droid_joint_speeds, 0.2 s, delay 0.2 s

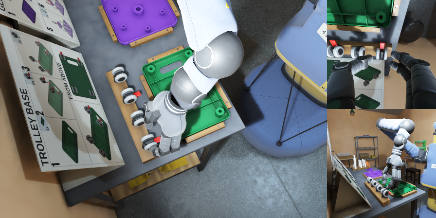R joints 138 30 -122 115 -71 12 97, 755 -174 106, 35 -12 -93, 32 95 0, 46, tips 0 -35 176, 15 34 178, -15 34 178. Torso joints 359. Base. Camera 866 29 917, -21 -28 -94, -74 67 -4

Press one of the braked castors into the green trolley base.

[-0.08, 0.01, -0.03, -0.01, 0.03, -0.08, 0.00, 0.69, 0.000, 0.000, 0.000, 0.000, 0.000, 0.000, 0.000, 0.000, 0.000, 0.000, 0.000, 0.000, 0.00]
